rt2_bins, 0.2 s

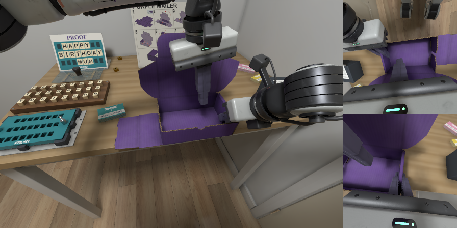R 478 -146 24, 59 14 -80, 23 -97 0, 9. L 468 -63 100, 7 -18 -98, -23 95 -19, 0. Base. Head 4 44. Camera 152 6 343, 72 5 -70, 7 -100 0

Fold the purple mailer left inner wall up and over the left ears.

0 128 126 128 128 128 128 255 110 160 129 123 128 130 255 128 128 128 128 128
